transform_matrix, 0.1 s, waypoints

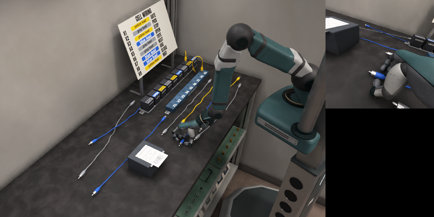R 359 393 -3, -14 45 -88, 96 29 0, 16, tips 17 25 106, 17 69 108, 6 43 74. Base. Camera -352 1096 1027, 59 -50 -63, -64 -77 0
matrix: -0.255 0.957 -0.136 0.359 0.845 0.289 0.450 0.393 0.470 0.000 -0.883 -0.003; gripper: 0.016; thumb: 0.017 0.025 0.106; index: 0.017 0.069 0.108; middle: 0.006 0.043 0.074
base: 0.000 0.000 0.000

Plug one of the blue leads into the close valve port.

matrix: -0.254 0.958 -0.135 0.359 0.846 0.287 0.448 0.392 0.468 -0.001 -0.884 -0.005; gripper: 0.010; thumb: 0.017 0.029 0.106; index: 0.017 0.064 0.108; middle: 0.007 0.043 0.074
